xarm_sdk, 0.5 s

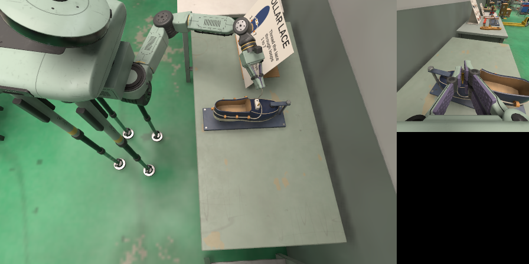R 738 105 213, 44 -81 -40, -88 -48 -1, 5. Base. Camera 560 -453 1024, -5 35 -93, 99 15 0
arm.set_servo_cartesian([738.3, 105.1, 212.9, -179.0, -66.7, -62.4])
arm.set_gripper_position(35)
base.move(0.0, 0.0, 0.0)

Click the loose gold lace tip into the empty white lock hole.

arm.set_servo_cartesian([737.7, 76.5, 198.7, -181.5, -87.7, -61.7])
arm.set_gripper_position(2)
base.move(0.1, -0.1, 0.0)
